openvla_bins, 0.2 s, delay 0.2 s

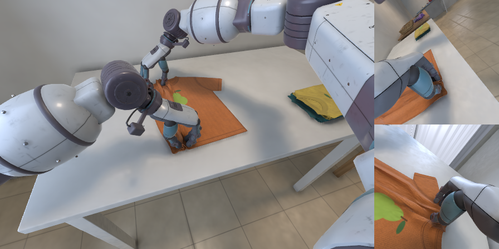R -140 -190 744, 0 70 72, -93 26 -25, 34, tips 21 30 154, 30 85 155, 6 84 155. L -13 56 507, 1 70 72, -93 26 -25, 13, tips 22 -44 151, 29 -76 153, 6 -78 153. Base. Head -30 46. Camera 1222, 0 -70 -72

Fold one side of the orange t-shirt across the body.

128 128 128 128 128 128 6 128 130 127 128 126 128 128 127 128 128 128 128 128 128 128 62 128 130 128 128 127 128 128 127 128 128 128 128 128 128
